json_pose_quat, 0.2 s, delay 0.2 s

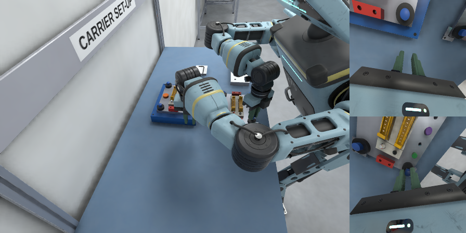R 272 30 54, 0 0 -100, -87 -49 0, 15. L 539 58 76, 0 0 -100, -98 21 0, 21. Base. Camera 553 613 670, 6 -70 -71, -100 0 -9
{"right": {"position": [0.272, 0.030, 0.054], "rotation": [0.000, 0.863, -0.506, 0.002], "gripper": 0.015}, "left": {"position": [0.539, 0.058, 0.076], "rotation": [0.000, -0.630, 0.776, 0.000], "gripper": 0.021}, "base": [0.000, 0.000, 0.000]}

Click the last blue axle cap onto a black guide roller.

{"right": {"position": [0.272, 0.029, 0.043], "gripper": 0.000}}
